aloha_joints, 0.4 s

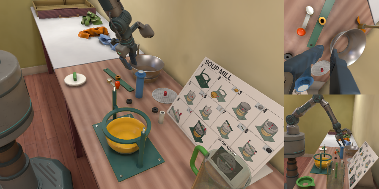R joints 30 45 103 46 16 17, 604 -279 911, 40 0 -92, 92 -1 40, 24. Torso joints 256. Camera -125 -855 1413, 66 45 -60, 61 -79 8
[0.528, 0.792, 1.797, 0.809, 0.273, 0.298, 0.27, 0.256]

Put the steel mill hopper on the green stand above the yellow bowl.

[0.516, 0.832, 1.747, 0.823, 0.274, 0.295, 0.27, 0.256]
